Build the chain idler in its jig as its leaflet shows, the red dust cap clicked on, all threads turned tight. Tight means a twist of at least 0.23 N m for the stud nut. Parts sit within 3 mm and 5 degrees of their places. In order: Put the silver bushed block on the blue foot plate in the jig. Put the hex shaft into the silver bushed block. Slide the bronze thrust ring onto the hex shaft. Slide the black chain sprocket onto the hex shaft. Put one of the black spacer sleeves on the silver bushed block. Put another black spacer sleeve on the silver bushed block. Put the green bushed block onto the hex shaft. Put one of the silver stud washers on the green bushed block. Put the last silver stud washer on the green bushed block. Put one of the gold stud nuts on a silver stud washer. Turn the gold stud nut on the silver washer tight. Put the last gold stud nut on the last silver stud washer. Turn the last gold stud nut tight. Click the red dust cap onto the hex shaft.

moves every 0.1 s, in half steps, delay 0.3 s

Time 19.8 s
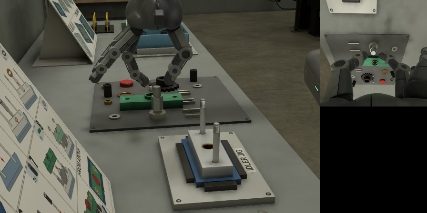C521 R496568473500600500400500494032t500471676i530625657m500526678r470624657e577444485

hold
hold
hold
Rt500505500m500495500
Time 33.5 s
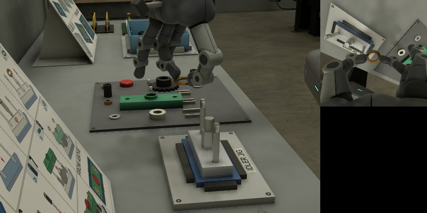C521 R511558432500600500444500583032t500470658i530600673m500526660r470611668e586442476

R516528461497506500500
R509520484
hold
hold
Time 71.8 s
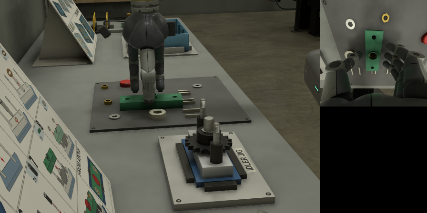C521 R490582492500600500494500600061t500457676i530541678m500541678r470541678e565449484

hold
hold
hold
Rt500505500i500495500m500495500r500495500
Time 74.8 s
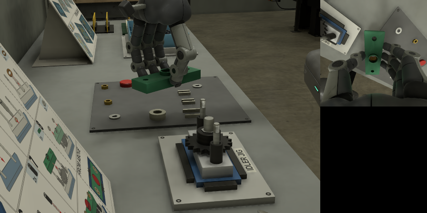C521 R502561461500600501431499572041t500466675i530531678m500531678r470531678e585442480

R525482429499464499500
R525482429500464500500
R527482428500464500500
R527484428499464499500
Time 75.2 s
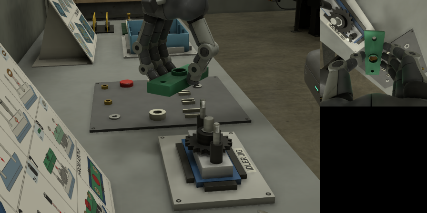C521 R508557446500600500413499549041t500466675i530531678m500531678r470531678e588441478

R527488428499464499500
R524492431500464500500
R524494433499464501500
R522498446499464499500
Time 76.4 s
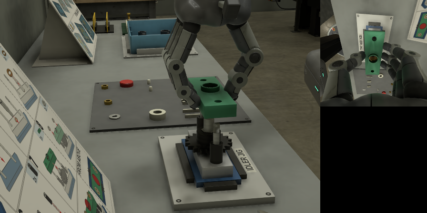C521 R518555416499600500401499489041t500466675i530531678m500531678r470531678e587442473

R500522500
R500514500
R500512500
R500516500
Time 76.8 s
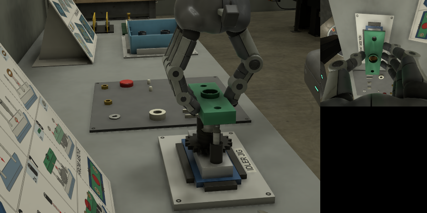C521 R518559416499600500401499490041t500466675i530531678m500531678r470531678e585443473

R500520500
R501520501
R501520501
R500518500
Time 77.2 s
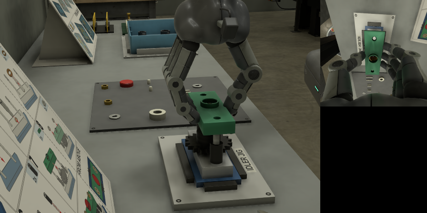C521 R518563416499600500401499490041t500466675i530531678m500531678r470531678e583443472

R500510500
R501502501
hold
hold
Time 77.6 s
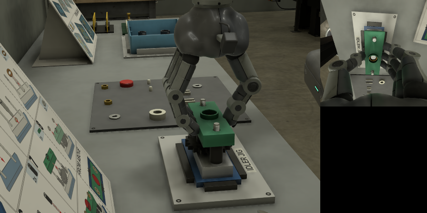C521 R518567416499600500401499490041t500466675i530531678m500531678r470531678e581444471

R500502500t500523493i500487497m500487497r500487497
Rt500508498i500495499m500495499r500496499
R500500500t500499500i500501500m500501500r500501500
R500496500t500498500i500502500m500502500r500502500
R501486501t500497500i500503500m500503500r500503500
R501472501t500497500i500504500m500504500r500504500
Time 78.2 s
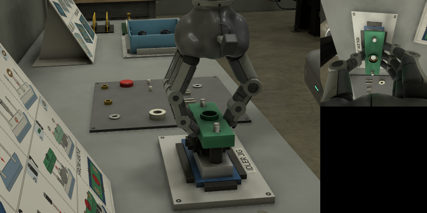C521 R518567416499600500401499490043t500465675i530531678m500531678r470532678e581444471

R500456500t500494500i500506500m500506500r500506500
R500450500500500497500t500496500
R500468500
R500490500
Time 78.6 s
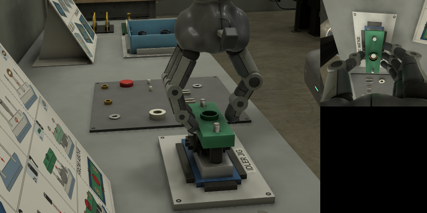C521 R518563416499600500401499490050t500462675i530535678m500535678r470535678e584443472

hold
hold
Rt500497502i500505501m500503501r500505501
Rt500485505i500520502m500515503r500522503
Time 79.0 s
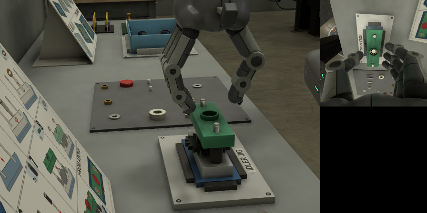C521 R518557416500600500401500490057t500459675i530539678m500539678r470539678e585443473

Rt500467505i500552498m500533504r500548500
Rt500457500i500570485m500541500r500565488
Rt500466497i500561477m500536496r500555481
Ri500528485r500537480
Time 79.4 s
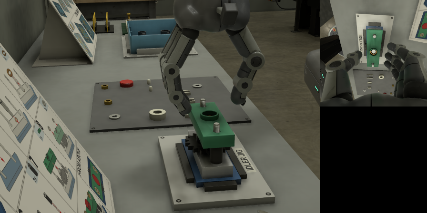C521 R518557416500600500401500490086t500445680i530562681m500555682r470562681e585443473

Rt500487496i500515489r500519487
Ri500508494r500510492
Rt500495499
R492490509t500507499m500492500
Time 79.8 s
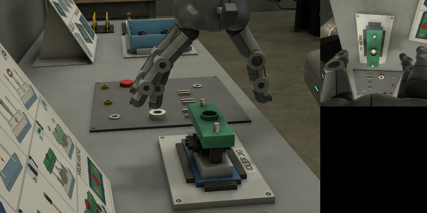C521 R518557416500600500401500490152t500412677i530619662m500590678r470621660e585443473

R480472526t500513500m500488500
R463474549t500511499m500489500
R446494569t500509499m500489500
R437514580501498499500t500508499m500489499
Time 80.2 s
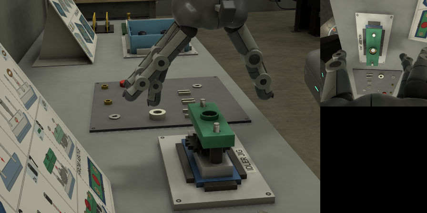C521 R516554418500600500401500490144t500415677i530625657m500582679r470622659e586442474

R437526580t500508500m500489500
R439532579501498501500t500507500m500489500
R439536579t500507500m500488500
R440538577t500507500m500488500
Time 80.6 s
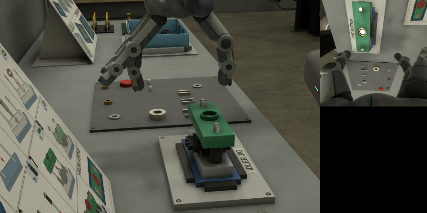C521 R503556435501600500401501489120t500425676i530625657m500568678r470622659e581443476

R440542577t500508500m500488500
R442544576499498501500t500508499m500488499
R443546575t500509499m500488494
R445548573501498501500t500509500m500488489
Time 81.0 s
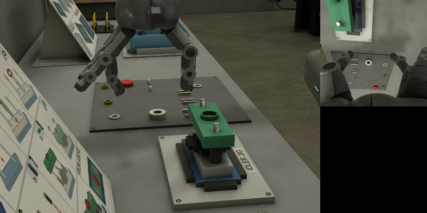C521 R490565452501600500401501488098t500433676i530625657m500555678r470622659e571446478

R446552569t500510500m500487484
R454550560t500510500m500489488
R465544545500498503500t500510498m500490493
R480530526t500512491m500492498
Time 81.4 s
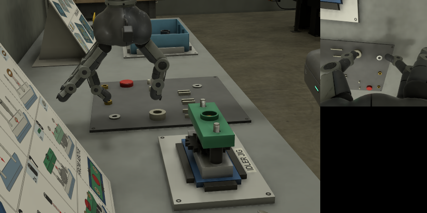C521 R478575468501600500401501486071t500443676i530625657m500537667r470622659e558452482

R494512511t500512486
Rt500512485
Rt500511489
Rt500508495
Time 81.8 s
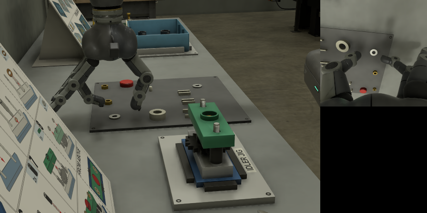C521 R472582475500600500401500485046t500458669i530625657m500527660r470622659e552456485

Rt500506499
Rt500498503m500499499
Rt500499502i500498502m500491497r500501499
R500504500t500503500i500499500m500501500r500503497
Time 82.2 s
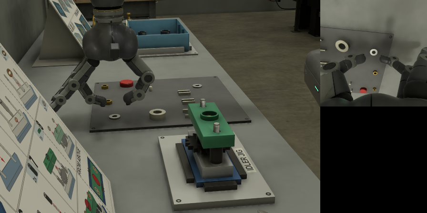C521 R473582474500600500401500485033t500469657i530625657m500526660r470622659e553456484

R500514500m500502501
R499520499i500502498r500504496
R497520500i500503497r500504496
R499520501i500503497
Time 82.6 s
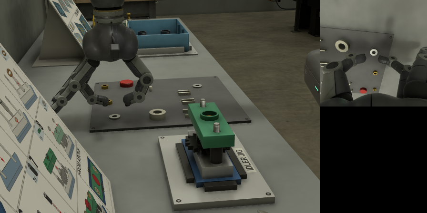C521 R473583474500600500401500486030t500470659i530621660m500524659r470622660e552456484

R501524501i500505496r500503497
R500520500i500503497
R500510500
Ri500505496
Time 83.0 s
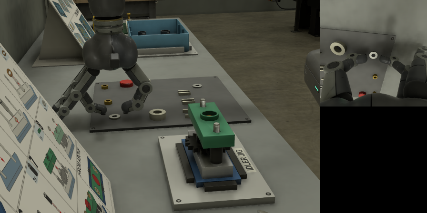C521 R472588474500600500401500485030t500471658i530620661m500525660r470622660e549458484

Ri500503497r500503497
hold
Rt500505500i500504496m500495500r500504496
hold
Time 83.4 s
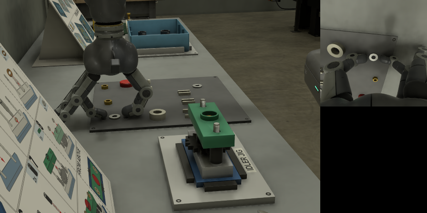C521 R472590474500600500401500486030t500472658i530621660m500525660r470621661e549459484

Rm500495500
Rt500503500m500495500
Rt500503500m500495500
Rt500503500m500495500
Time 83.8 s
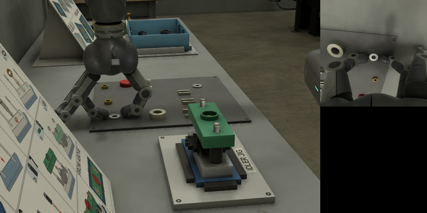C521 R472590474500600500401500485021t500476658i530620661m500521660r470620661e549459484

Rt500499500m500499500
Rt500501499i500503497m500497498r500503497
Rt500502498i500499501m500495497r500499501
Ri500496503m500496498r500496503
R500496500t500503498i500495504m500495498r500495504
R500488500i500495504r500495504
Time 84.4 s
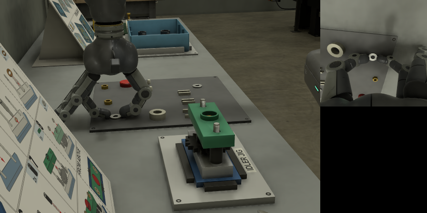C521 R472590474500600500401500485017t500477658i530620662m500517660r470619662e549459484

R502474496t500503499i500494504r500494504
R506460492i500496503r500496502
R517450474
R534444451i500497502r500495503
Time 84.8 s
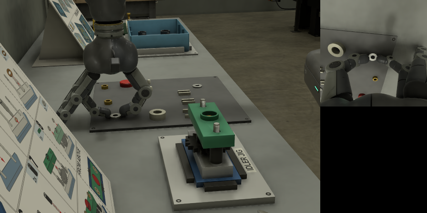C521 R472588474500600500401500485017t500477658i530614666m500517660r470614666e551457484

R545444433501498499500i500499500r500492505
R553450421
R554458417499498499500i500498501r500495503
R556462415499498499500i500494503r500497501
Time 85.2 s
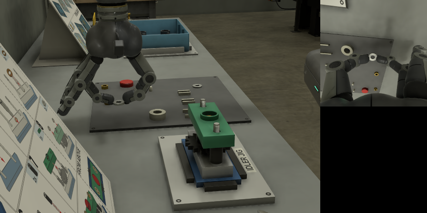C521 R478577467499600500401499485017t500477658i530609669m500517660r470608669e560451481

R557466414
R557470414i500495503r500498501
R557474414501498499500i500496502
R559474413
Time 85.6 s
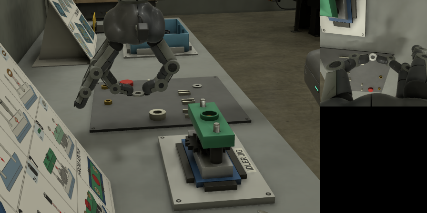C521 R490567448500600500401499484017t500477658i530606671m500517660r470601673e571447477

R558478411499498499500
R558480411
R557484414499498499500
R557488414
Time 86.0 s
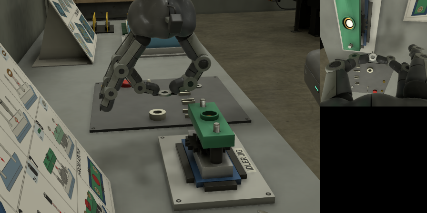C521 R503561429499600501401500483016t500477658i530601673m500517660r470600674e578445473

R550496426500498500500
R537506443
R525508465
R511504485
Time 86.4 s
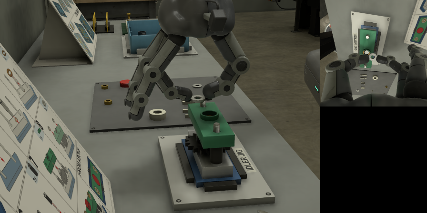C521 R515558410500600500402500482016t500477658i530600674m500517660r470600674e580444469

hold
hold
R499500501
hold
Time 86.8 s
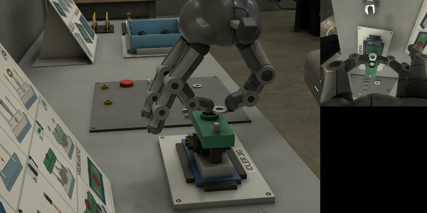C521 R520559403500600501402500481016t500477658i530600674m500517660r470600674e580445467

R499508501497500500500
R496522501496500501500
R494528502
R496522501497500500500
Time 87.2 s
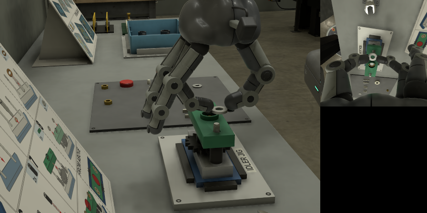C521 R520560404500600500402500481016t500477658i530600674m500517660r470600674e580445468

R500518500
R503518500
R500516500
hold
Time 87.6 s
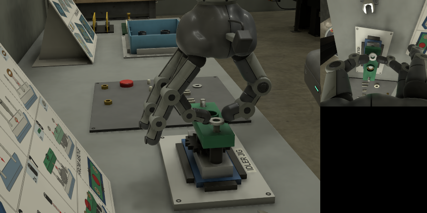C521 R519565404500600498402499481016t500477658i530600674m500517660r470600674e577446467

R500500500
hold
hold
R500500500t500502499m500498499
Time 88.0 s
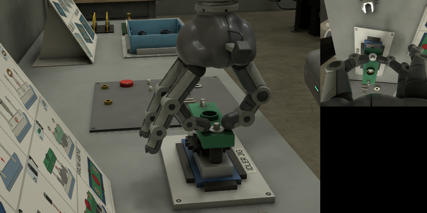C521 R519567404500600498402499481016t500477658i530600674m500517660r470600674e577446466

R500502500t500499500m500499500
R500500500t500498500m500502500
R500496500t500497500m500503500
R500482503t500496500m500505500
R501466513t500496500i500512493m500507500r500512493
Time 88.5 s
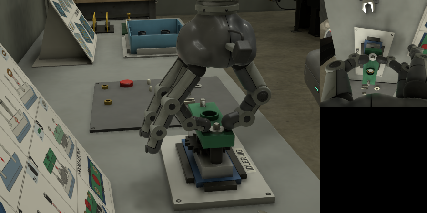C521 R519568404500600497402499481017t500476658i530600674m500517660r470600674e577446466

R502464541500498500500t500498500i500516490r500516490
R501470574i500516489m500504500r500516489
R501482598501500499500i500513490r500514490
R502494608i500509493r500510492
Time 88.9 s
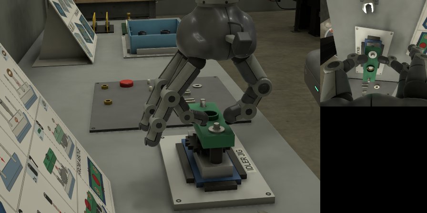C521 R519563406499600497402499481026t500473658i530606670m500523660r470606671e581444470

R504504609i500506495
R504508609503498500500i500503497r500503497
R502512608
R502514608
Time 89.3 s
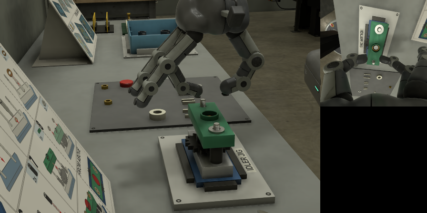C521 R519560427500600497402499480030t500472658i530622659m500525660r470622659e592441477

R502516608i500501500
R502516608501500499500
R502518605
R501520606503498500500
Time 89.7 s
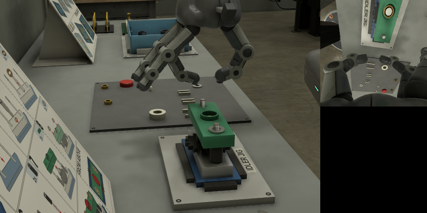C521 R520562451499600498402499479030t500472658i530624657m500525660r470624657e599440481

R502522608
R504522606
R502524605
R501526606503500500500
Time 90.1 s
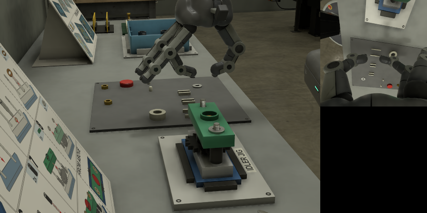C521 R520567475500600498402499478030t500472658i530625657m500525660r470624657e600440484

R502528605
R502528605503498500500
R501530603
R501532598
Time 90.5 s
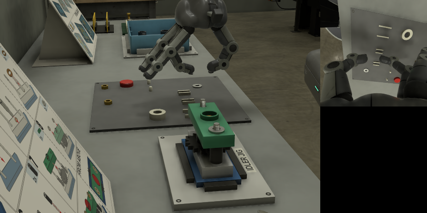C521 R521572499500600498402499478030t500472658i530625657m500525660r470624657e595440487

R503532578503500500500
R501528555
R498516528503500500500
hold
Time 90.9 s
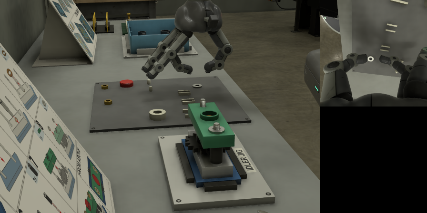C521 R521579520500600498403500477030t500472658i530625657m500525660r470624657e585442491

hold
R501500499
R500504500
R500518500
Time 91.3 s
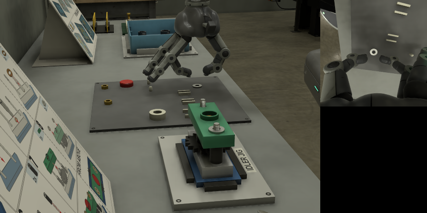C521 R521582526500600499403500477030t500472658i530625657m500525660r470624657e583443493

R499532499
R499534499
R500528500
R501516501
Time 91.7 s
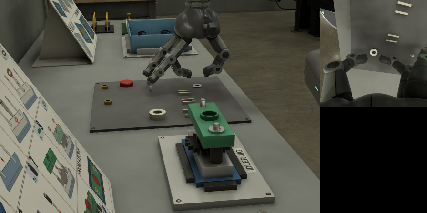C521 R522585526500600500403500477030t500472658i530625657m500525660r470624657e579444494

R500504500
hold
hold
Rt500505500m500496500
